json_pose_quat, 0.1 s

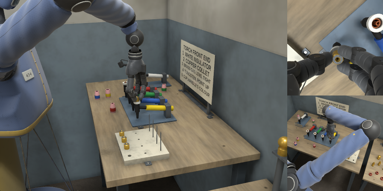R 634 -47 135, -1 0 -100, 46 89 0, 6, tips 0 -15 176, 15 14 177, -15 14 177. Base. Camera 731 -1221 611, -5 93 -37, 100 4 -2
{"arm": {"position": [0.634, -0.047, 0.135], "rotation": [0.005, -0.238, -0.971, 0.001], "gripper": 0.006, "thumb": [0.000, -0.015, 0.176], "index": [0.015, 0.014, 0.177], "middle": [-0.015, 0.014, 0.177]}, "base": [0.000, 0.000, 0.000]}

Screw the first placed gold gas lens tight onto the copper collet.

{"arm": {"rotation": [0.006, -0.241, -0.971, 0.002], "gripper": 0.012, "thumb": [0.000, -0.019, 0.176], "index": [0.015, 0.017, 0.177], "middle": [-0.015, 0.017, 0.177]}}
